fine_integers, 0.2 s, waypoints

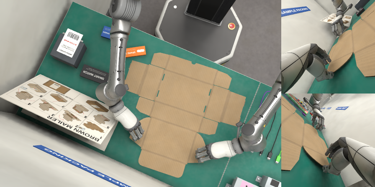R 779 -146 32, 41 30 -86, 35 82 45, 35, tips 14 23 134, 25 74 135, 6 74 135, -11 74 131. L 769 166 31, 43 -27 -86, -40 79 -45, 34, tips 14 -23 134, 25 -74 135, 6 -74 135, -11 -74 131. Base. Camera 788 -110 1414, -13 -5 -99, -34 94 0
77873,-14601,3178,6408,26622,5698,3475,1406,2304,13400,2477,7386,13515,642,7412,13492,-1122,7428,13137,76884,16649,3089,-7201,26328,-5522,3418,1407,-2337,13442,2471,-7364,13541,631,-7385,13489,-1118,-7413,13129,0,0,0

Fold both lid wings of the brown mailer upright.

77864,-13854,3839,6397,26635,5737,2259,1485,2825,13380,2474,7314,13554,644,7352,13542,-1124,7389,13139,76889,15859,3768,-7200,26336,-5574,2263,1506,-2881,13442,2469,-7328,13549,633,-7342,13539,-1120,-7408,13132,4,3,0
